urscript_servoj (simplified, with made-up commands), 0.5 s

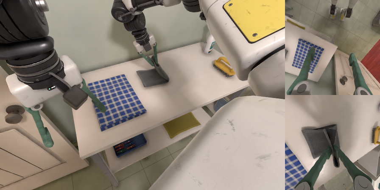R joints 137 30 -137 62 -83 17 -40, 625 -547 966, -17 -37 -91, -38 -83 41, 4. L joints 161 -5 -105 101 -62 37 -160, 430 -56 1117, 0 0 -100, 0 100 0, 124. Torso joints 429. Camera 184 -53 1418, 49 -46 -74, -68 -73 0
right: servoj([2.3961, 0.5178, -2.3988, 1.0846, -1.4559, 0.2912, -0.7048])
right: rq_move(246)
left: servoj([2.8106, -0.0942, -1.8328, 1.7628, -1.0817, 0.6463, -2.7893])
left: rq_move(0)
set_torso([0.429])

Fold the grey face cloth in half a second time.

right: servoj([2.2454, 0.3977, -2.3674, 0.9556, -1.4014, 0.2978, -0.6482])
left: servoj([2.8113, -0.0940, -1.8316, 1.7634, -1.0818, 0.6462, -2.7885])
